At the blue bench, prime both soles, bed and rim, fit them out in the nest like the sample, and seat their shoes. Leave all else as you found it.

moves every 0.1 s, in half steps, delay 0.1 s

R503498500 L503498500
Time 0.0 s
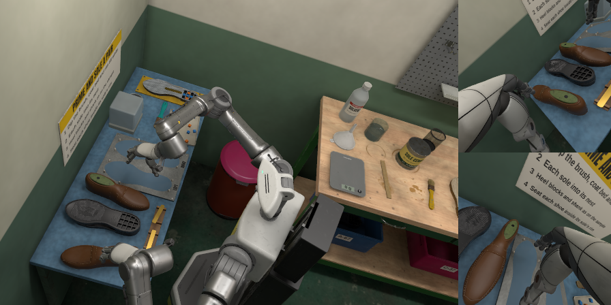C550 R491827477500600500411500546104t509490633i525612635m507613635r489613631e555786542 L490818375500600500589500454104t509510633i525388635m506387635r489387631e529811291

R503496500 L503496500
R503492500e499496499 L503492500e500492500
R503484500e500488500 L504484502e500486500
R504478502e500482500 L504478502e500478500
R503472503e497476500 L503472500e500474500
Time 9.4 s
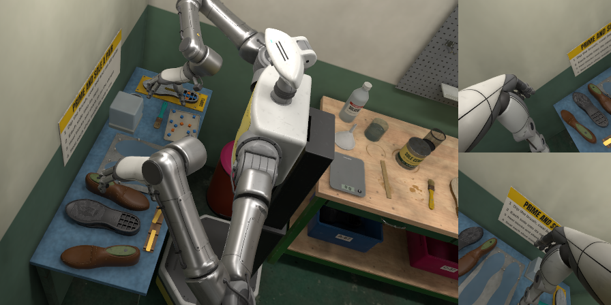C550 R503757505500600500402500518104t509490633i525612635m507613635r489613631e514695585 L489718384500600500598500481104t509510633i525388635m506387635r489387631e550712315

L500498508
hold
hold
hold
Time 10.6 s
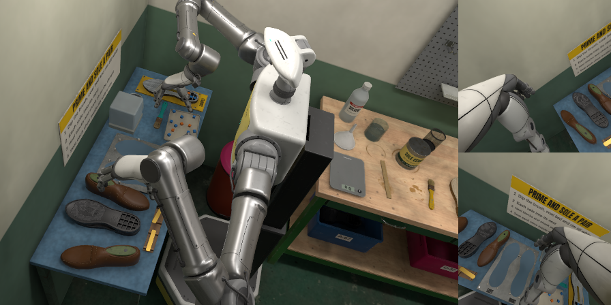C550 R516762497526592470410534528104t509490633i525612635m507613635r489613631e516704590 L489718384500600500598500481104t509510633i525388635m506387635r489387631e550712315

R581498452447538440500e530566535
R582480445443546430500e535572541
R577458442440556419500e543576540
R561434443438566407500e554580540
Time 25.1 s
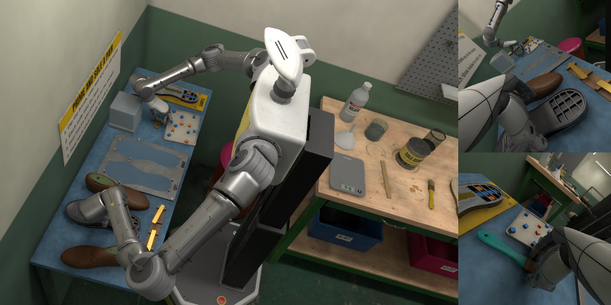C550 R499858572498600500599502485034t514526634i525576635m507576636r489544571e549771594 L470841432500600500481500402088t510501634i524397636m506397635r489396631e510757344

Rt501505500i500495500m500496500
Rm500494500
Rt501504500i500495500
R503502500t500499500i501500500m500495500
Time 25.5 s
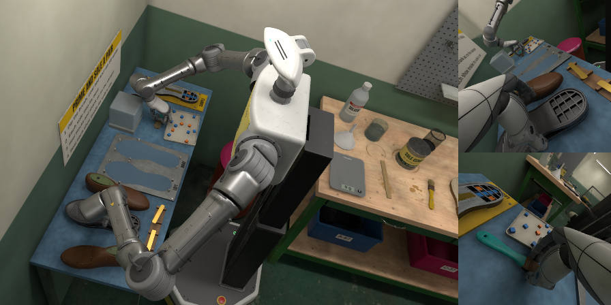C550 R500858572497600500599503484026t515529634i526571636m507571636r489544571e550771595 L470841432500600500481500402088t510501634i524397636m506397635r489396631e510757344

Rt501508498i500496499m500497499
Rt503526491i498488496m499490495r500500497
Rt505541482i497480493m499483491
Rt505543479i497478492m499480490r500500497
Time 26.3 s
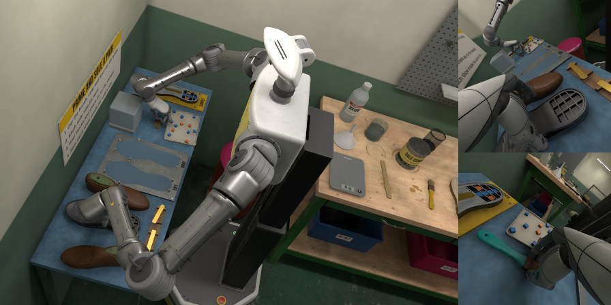C550 R500856572497600501599503484022t516532634i526570635m507570635r489544565e551770596 L470841433500600500481500402088t510501634i524397636m506397635r489396631e511757344

R514444498t505542480r500501497e506468527
R517436498t505542480r500501497e499450534
R511456498t505542480r500501497e494460522
R506484500t505542480m499480491
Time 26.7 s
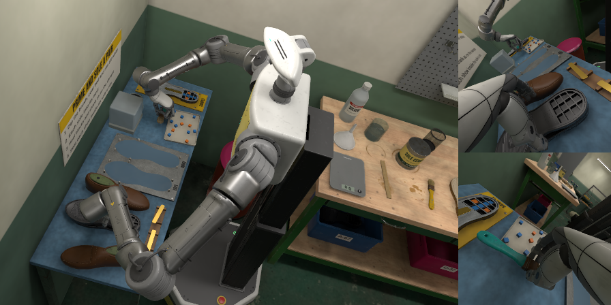C550 R503846571496600501599504485022t516532634i526570635m507570635r489545561e552762602 L470841433500600500481500402088t510501634i524397636m506397635r489396631e511757344

Rt505542480r500501499
Rt505542480r500501499
Rt505542480 L503502500
Rt505542480 L503514500
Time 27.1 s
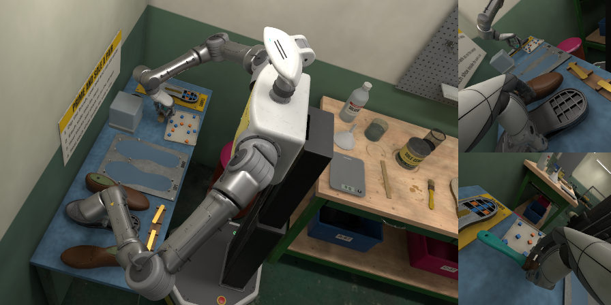C550 R502846571497600501599503484022t516532634i526570635m506570635r489546560e552762602 L470842433500600500481500402088t510501634i524397636m506397635r489396631e511757344

Rt504541480 L501528499
Rt504541480 L501536499
R501498499t504541480 L501536499
Rt504541480 L503520500
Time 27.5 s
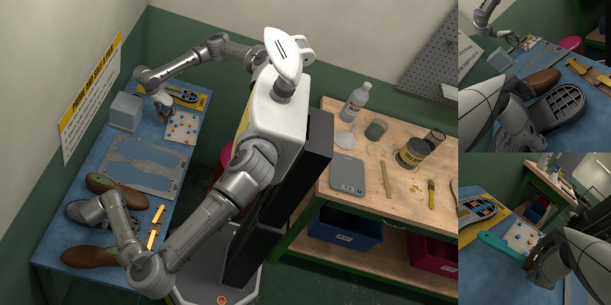C550 R503846571497600501599503484022t516532633i526570635m506570635r489546560e552762602 L470849432500600500481500402088t510501634i524397636m506397635r489396631e511761346

Rt504541480i496477491 L503504500
Rt504541480
Rt504541480
R503498500501502499500t504541480 L501502499
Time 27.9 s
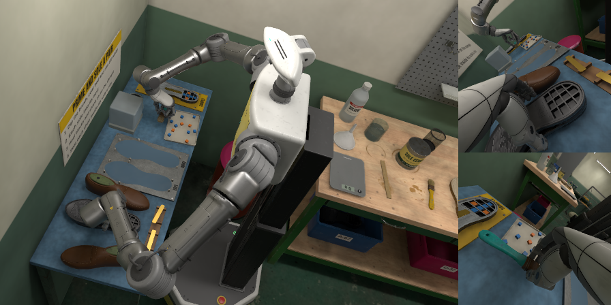C550 R503846571497600501599503484022t516532633i524571635m506570635r489546560e552762602 L470849432500600500481500402088t510501634i524397636m506397635r489396631e511761346

R501492501504520493500t504541480 L500514500
R499484501507540488500t504541480 L501526501
R497480503510550485500t503541480 L503532500
R497482503510552485500t503541480 L503530500t500497500i500501500m500502500r500502500
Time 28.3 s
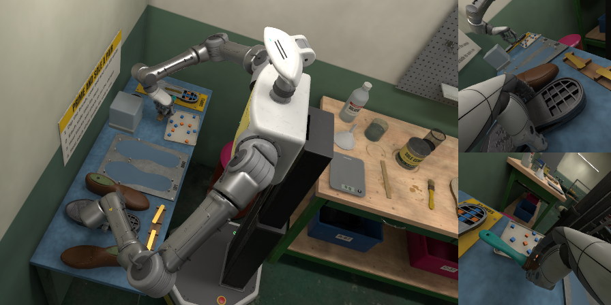C550 R502842572507600507590496456022t516532633i524571635m506570635r489546560e550762601 L470855433500600500481500402088t510501634i524397636m506397635r489396631e511764348

R498482504510552485500t503541480 L501518499t501494500i500504500m500505500r500505500
R498482504510550485500t503541480 Lt501491500i501507500m500508500r500508500
R498480504510550485500t503541480 L503498500t502490500i501510500m500510500r500510500
R498480504510552485500t503541480 Lt502489501i500511500m500511500r500499500
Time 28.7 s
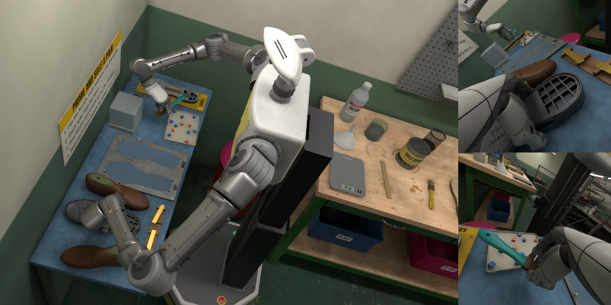C550 R502839573520598509569492428022t516532633i524571635m506570635r489546560e550761602 L470857433500600500481500402072t512492634i525404636m506405635r489403631e512765349

R500482506510552485500t503541480 Lt500500501i500511500m500511500
R498482507510550485500t502541480 L503498500t500497500i499500500m500499500r500501500
R498482507509550483500t502541480 L509498497t501490500i499501500m500498500r500501500
R497482506509550483500t502541480 L514498498t501482499i499503500m500498500r500502500
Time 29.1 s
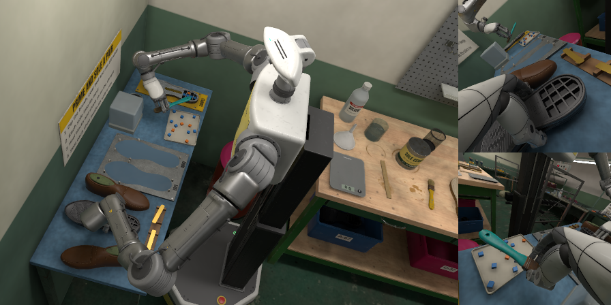C550 R502835574535593505535492407022t516532633i524571635m506570635r489546560e552760603 L470857432500600500481500402068t512492634i524407636m506408636r489403631e512765349

R497484506508550485500t502541480 L519498496t501484499i500506500m500503499r500502500
R497484508506550486500t502541480e511488512 L520498498t500486499i500509500m500505499
R495484510503550483500t502541480 L520498498t500487499i500510500m500506499
R493486510501550483500t502541480 L519498496t500490500i500508500m500504500
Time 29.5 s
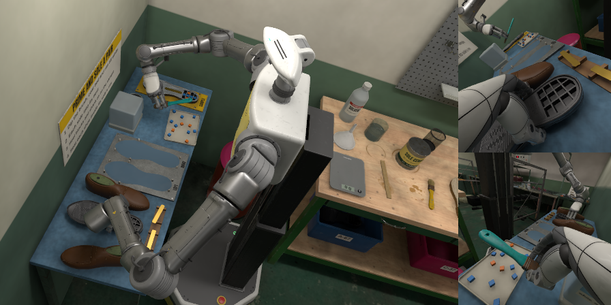C550 R501832575547588494497495400022t516532633i524571635m506570635r489546560e555758606 L474857432500600500481500402064t512488634i525407636m507409635r489404631e514765347

R491488511499552484500t501541480 Lt500497500i500502500m500501500
R491488511498552486500t501541480 L507498499t500501500i500498500m500499500r500499500
R491488511495550486500t501541480 Lm500498500r500498500
R490490512492550486500t501541480 L501494499t500501500i500498500m500498500
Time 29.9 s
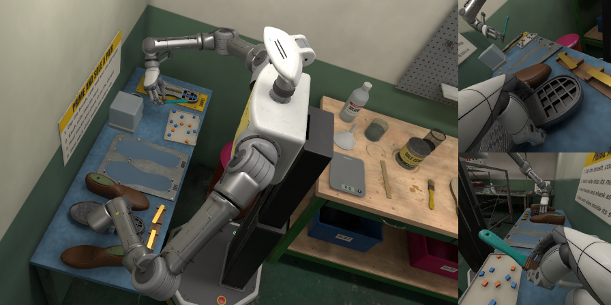C550 R499829577551582473459496409022t516532633i524571635m506570635r489546560e560757608 L475857432500600500481500402066t512489634i525406636m507408635r489403631e515765346

R488490514492550486500t501541480 L501468499t500501500i500498500m500498500r500498500
R487492512491550487500t501541480e528498509 L500438500t500503500i500496500m500496500r500496500
R487492512489552488500t501541480e529498511 L501424499t499508500i500493500m500492500r500493500
R487492512489552488500t500541480e532498511 L503428500t498510500i500492500m500491500r500493500
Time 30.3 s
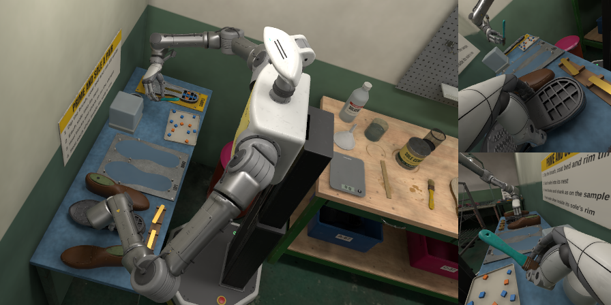C550 R494827579542572446424496436022t516532633i524571635m506570635r489546560e567757611 L475844432499600500481500402079t511495634i525399636m507401636r489397631e514759343

R487494512486552488500t500541480 L501456499t499507500i500495500m500495500r500497500
R484494512486552488500t500541480 Li500499500
R474500513486552491500t500541480 Li500502500m500501500r500502500
R464506514486552494500t500541480 Lr500503500
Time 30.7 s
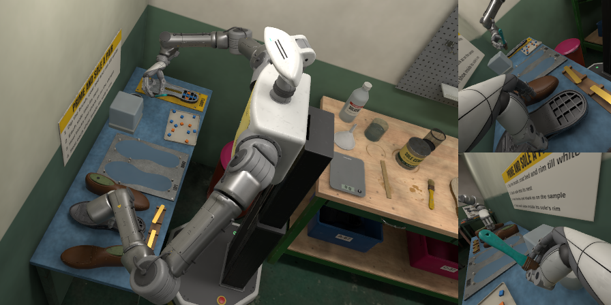C550 R490826582526564428406498465022t516532633i524571635m506570635r489546560e575757612 L475841432500600500481500402087t510500634i525397636m507397636r489395631e514756341

R451514515485552495500t500541480 Lr500502500
R440518518483552497500t499541480e498528486 L503498500
R432522518483552499500t499541480e491532481
R436522516484548501500t499541480e489534477
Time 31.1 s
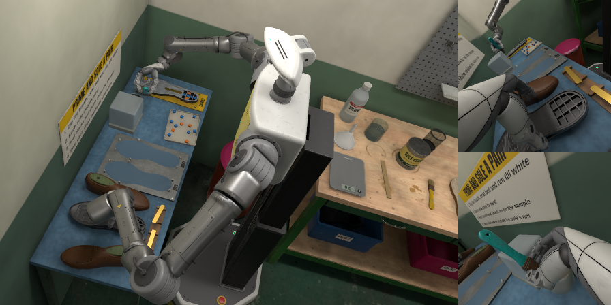C550 R473830586493552415400500508022t516532633i524571635m506570635r489546560e576763610 L475841432500600500481500402086t510500634i525398636m507398636r489397631e513757341

R462514509493530501500t499541480
R489504500499512501500t499541480
Rt499541480
Rt499541480
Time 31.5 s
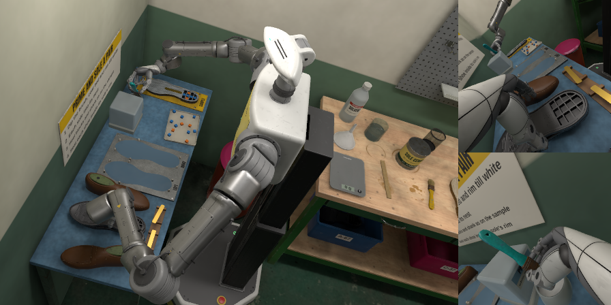C550 R470831587485550415402500517022t516532633i524571635m506570635r489546560e576765608 L475841432500600500481500402086t510500634i525398636m507398636r489397631e513756341

Rt498541480
Rt498541480
R500498497t498541480i499477491
R499498496t498540480
Rt498541480
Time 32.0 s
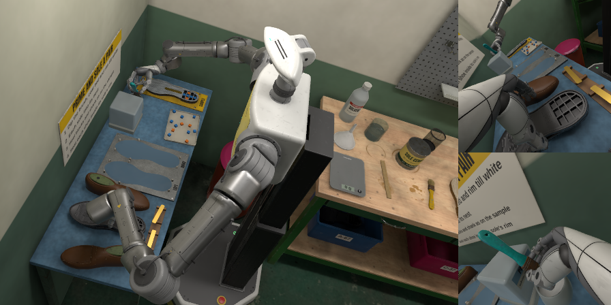C550 R469832587485550415402500517022t516532633i527570635m506570635r489546560e576765608 L475841432500600500481500402086t510500634i525398636m507398636r489397631e513756341

R503498497t498541480i496479492
Rt498541480
Rt498541480
Rt498541480e500512494
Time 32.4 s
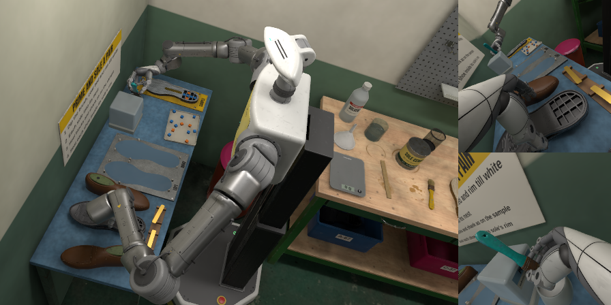C550 R470832586485550415402500517022t516532633i527570635m506570635r489546560e576765608 L475841432500600500481500402086t510500634i525398636m507398636r489397631e514756341

Rt498541480e508532482
Rt498541480e514548471
Rt498541480e512554464
Rt498541480e508558459
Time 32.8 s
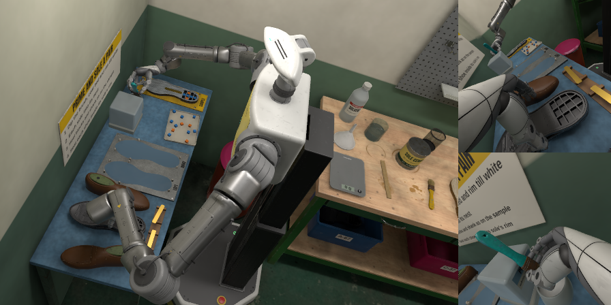C550 R470832587485550415401500517022t516532633i527570635m506570635r489546560e579774603 L475841432500600500481500402086t510500634i525398636m507398636r489397631e514756341

Rt498541480e503558453
R500498497t498541480e496556449
Rt498541480e490552449
Rt498541480
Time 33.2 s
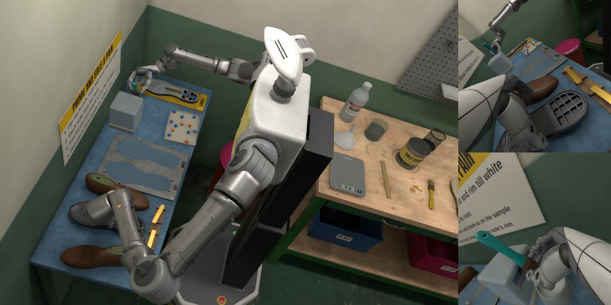C550 R469832587485550415402500517022t516532633i527570635m506570635r489546560e580786592 L475841432500600500481500402086t510500634i525398636m507398636r489397631e513757341

R503498497t498541480
Rt498541480 L501498499
Rt498541480
Rt498541480
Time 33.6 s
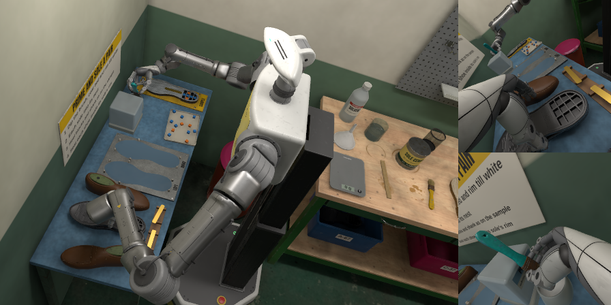C550 R470832586485550415402500517022t516532633i527570635m506570635r489546560e580787591 L475841432500600500481500402086t510500634i525398636m507398636r489397631e513757341

R496502501t498541480i495479492 L502492487500496500500
R481514506500500497500t498541480 L501478460499482499500
R476526509500498494500t498541481i496478492 L501468436496470498500
R487534509t498541480 L501464428493468498500
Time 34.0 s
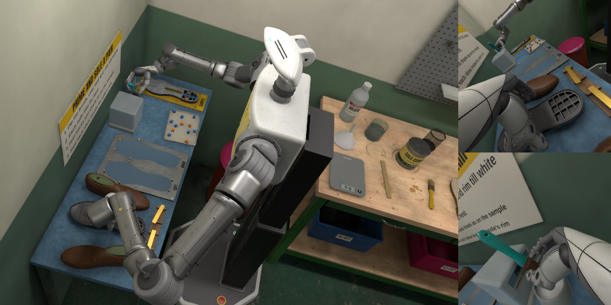C550 R466835588487550414401502517022t516532633i525570635m506570635r489546560e574786591 L475837424501600498493498400086t510500634i525398636m507398636r489397631e518752335

R500538508t498541480 L501462428493468498500
R505542509t498541480 L502462429494466497500
R503534509t498541480 L502462429496466498500
R503518503t498541480 L501464431494466500500
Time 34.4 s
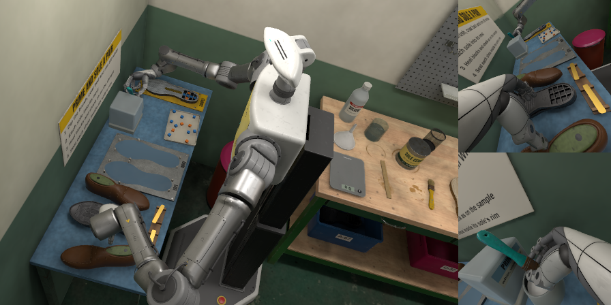C550 R466844590487550414401502516022t516532633i526570635m506570635r489546560e567786588 L475828408503600495518494402086t510500634i525398636m507398636r489397631e528740325

R500492497t498541480 L501464431493468498500
R500460492501502499500t497541480 L501464428494468497500
R501434483501500499500t497541480 L501464428494466497500
R502420476501498501500t497541480 L502462429493466498500
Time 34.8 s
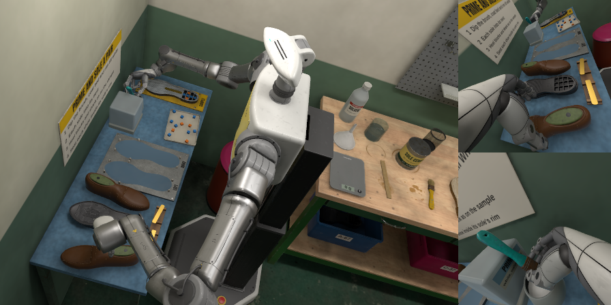C550 R466835587487551415401503516022t516532633i526570635m506570635r489546560e572786590 L474820391507599491545489412086t510500634i525398636m507398636r489397631e536727319

R504414469501496501500t497541480 L502462429493468498500
R504408458504492502500t497540480 L499464429493468498500
R506406448506488503500t497540480 L499464429494466500500
R506404445506488503500t497540481 L499462429494466500500
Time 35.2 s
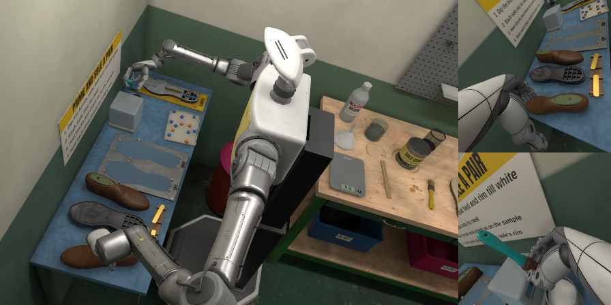C550 R467815578492554416401501510022t516532633i526570635m506570635r489546560e580783595 L474812375511599489566485426086t510500634i525398636m507398636r489397631e543712317

R509416442507488502500t497540481 L502468441494472497500
R511438432507484502500t497540481 L501482469
R510468420508482503500t497540481
R509498407510480505500t497540481
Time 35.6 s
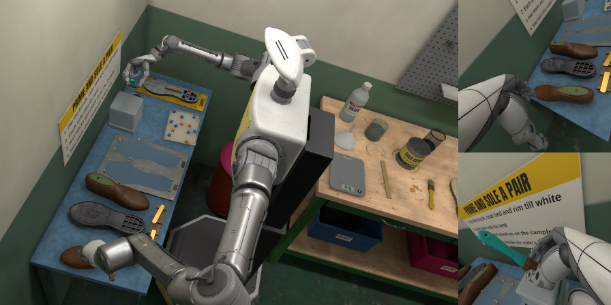C550 R469805562500560420400499499022t516532633i526570635m506570635r489546560e582780598 L474809369513598488572483433086t510500634i525398636m507398636r489397631e545705317

R510518400511478503500t497540481
R513526397513478505500t497540481i496477491
R515528396513478505500t497540481
R513528394514478503500t497540481i497477491
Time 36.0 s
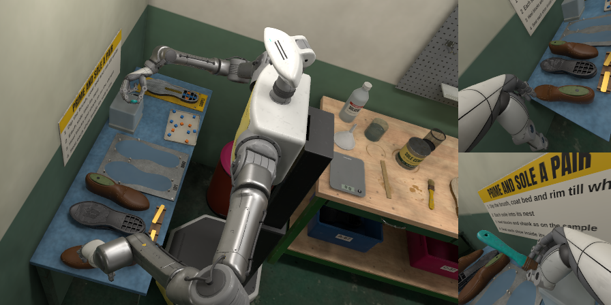C550 R471811539512568428402497482022t516532633i525570635m506570635r489546560e578784594 L474809369513598488572483433086t510500634i525398636m507398636r489397631e545705317

R512528396514478503500t496540481
R512530396513478505500t496540481
R515530396513478505500t496540481
R515528396514478503500t496540481
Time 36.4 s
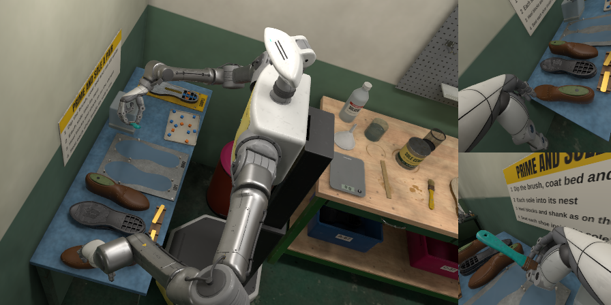C550 R474817519520575436406497467022t516532633i526570635m506570635r489546560e571789587 L474809369513598488572482433086t510500634i525398636m507398636r489397631e545705317

R515528396514478503500t496540481
R513528394513478505500t496540481
R515528396513478505500t496540481
R515528396514478503500t496540481e454520439
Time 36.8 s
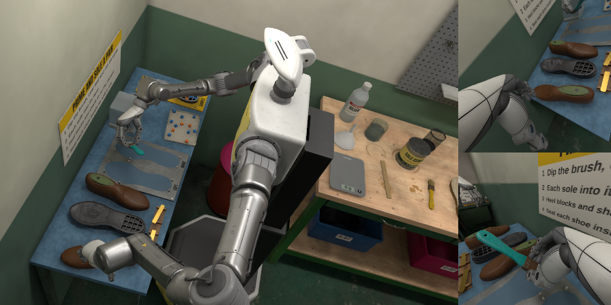C550 R477825494529582451414500449022t516532633i526570635m506570635r489546560e562794577 L474809369513598488572483433086t510500634i525398636m507398636r489397631e545705317

R513528397514478503500t496540481e451518433
R515528396513478505500t496540481
R513522411511482503500t496540481 L504498502
R509510454506490503500t496540481
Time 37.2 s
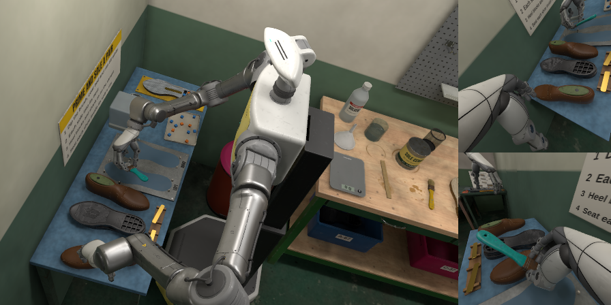C550 R479831473534587463422503437022t516532633i526570635m506570635r489546560e552797563 L474809369513598488572483433086t510500634i525398636m507398636r489397631e545705317

Rt496540481
R503498506t496540481
Rt496540481
Rt496540481
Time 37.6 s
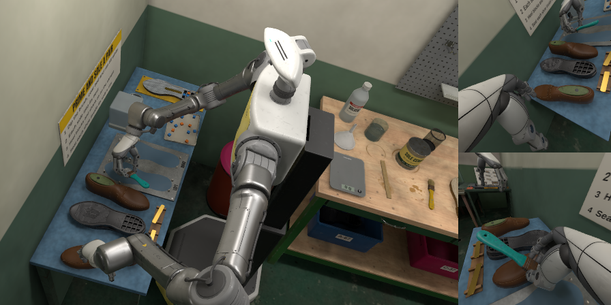C550 R480831474533587463422503437022t516532633i526570635m506570635r489546560e552797562 L474809369513598488572483433086t510500634i525398636m507398636r489397631e545704317

Rt496540481
R501500501t496540481
R501500504t496540481m500481491
R503498506t495540481
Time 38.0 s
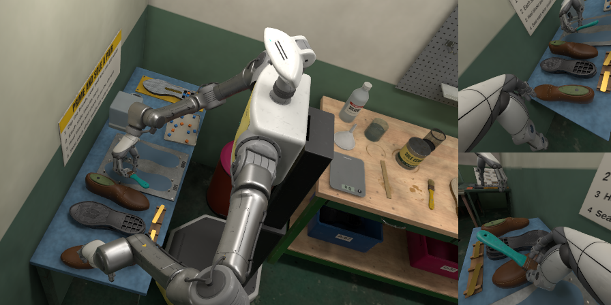C550 R479831474533587463422503437022t516532633i527570635m508571635r489546560e552797562 L474809369513598488572483433086t510500634i525398636m507398636r489397631e545705317

Rt495540481m499481492
Rt495540481
R499498499t496540481
R477496475500510500500t496540481
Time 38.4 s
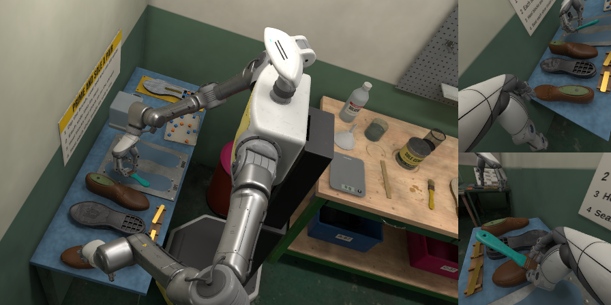C550 R479831474533587463422503437022t516532633i527570635m507571635r489546560e552797562 L474809369513598488572483433086t510500634i525398636m507398636r489397631e545705317

R448494447500522500500t496540481
R432490430500528500500t496540481
R429490427501530499500t496540481e455500419
R430496428500530500500t496540481e443484439
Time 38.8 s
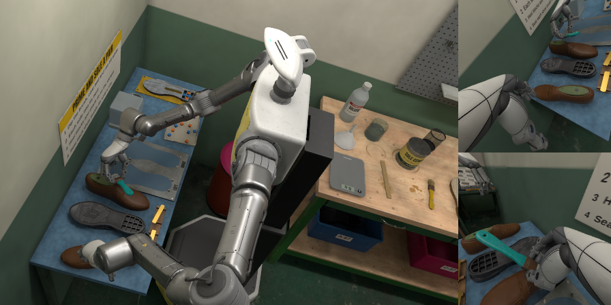C550 R463830458526586457411505455022t516532633i527570635m507571635r489546560e544798547 L474809369513598488572483433086t510500634i525398636m507398636r489397631e545705317

R430504431501530501500t496540481e442476444
R431516433501528501500t496540481e456484424
R433526431500528503500t496540481e472492403
R436536431500530503500t496540481e478490395
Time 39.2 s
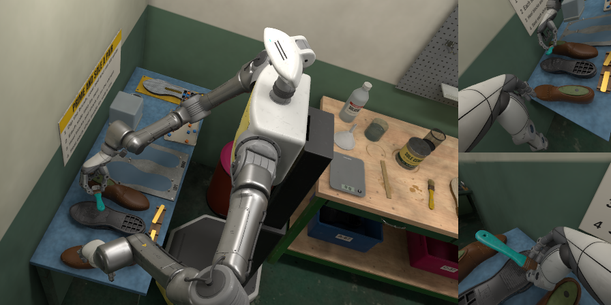C550 R449834445518587454404505471022t516532633i527570635m507571635r489546560e534794532 L474809369513598488572482433086t510500634i525398636m507398636r489397631e545704317

R436540431501528501500t496540481e466474403
R441540437501526501500t496540481m499480491e453458418
R447538446500524503500t496540481e453450426
R471530467t496540481e468462451
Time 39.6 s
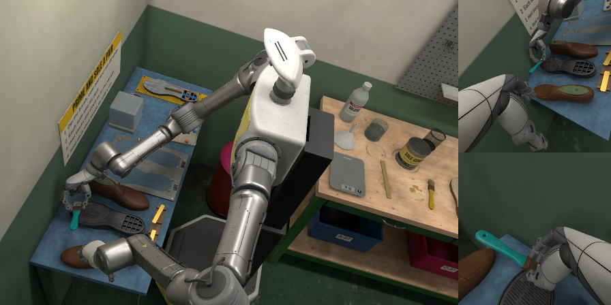C550 R436843431510587451401505490022t516532633i527570635m508571635r489546560e525786514 L474809369513598488572483433086t510500634i525398636m507398636r489397631e545704317

R500522489500500503500t496540481m498481491e486484485
R524514499500490503500t496540481e491494517
R538506500499482501500t496540481e485492533
R555500498500472500500t496540482e481486548
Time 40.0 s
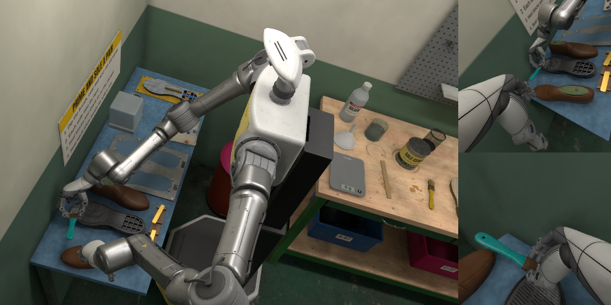C550 R439847429511587452401504484022t516532633i527570635m507571635r489546560e522784517 L474809369513598488572483433086t510500634i525398636m507398636r489397631e545704317

R569498495500466500500t496540482e481486553
R577496494499464499500t496540481
R582496494500462497500t496540481m499481492
R584496496500462497500t496540481
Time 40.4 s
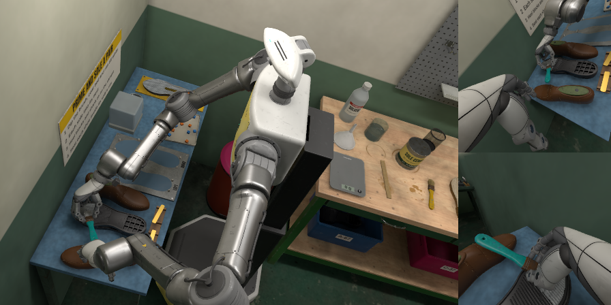C550 R457847428524588458411504456022t516532633i527570635m508570635r489546560e519782529 L474809369513598488572483433086t510500634i525398636m507398636r489397631e545704317

R584496496497462497500t496540481
R584494496497460497500t496540481
R584494496500460497500t496540481
R582494494500462497500t496540481
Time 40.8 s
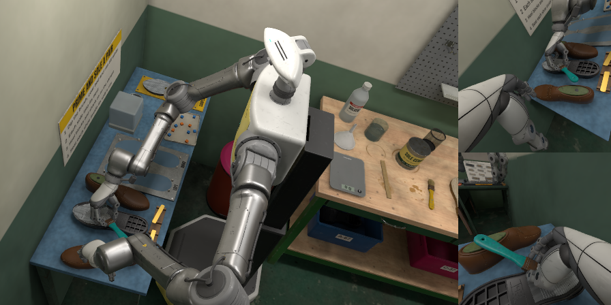C550 R475846427535587467427504432022t516532633i527569635m508570635r489546560e516778536 L474809369513598488572483433086t510500634i525398636m507398636r489397631e545704317

R580494491499462499500t496540481e469462505
R581494490499462499500t496540481e469464496
R580494491500462497500t496540481e479474489
R580494491500462497500t496540481
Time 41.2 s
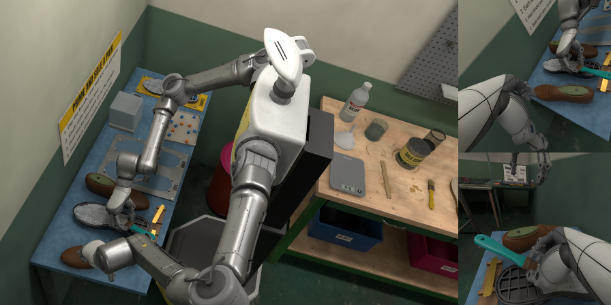C550 R492845425544587478448504414022t516532633i527570635m508570635r489546560e512772537 L474809369513598488572483433086t510500634i525398636m507398636r489397631e545704317

R578494493500462497500t496540481
R571494497500464500500t496540481
R565492496500468500500t497540481
R555490498500474497500t497540481
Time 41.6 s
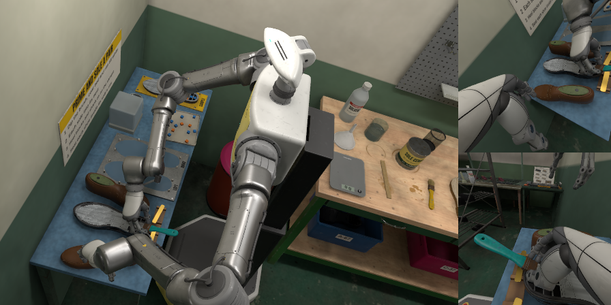C550 R507844424548587489471504404022t516532633i527570635m508570635r489546560e509768535 L474809369513598488572483433086t510500634i525398636m507398636r489397631e545704317

R545490499500478497500t497540481
R533476500500484500500t497540481
R521458499500492500500t497540481
R510466502t497540481
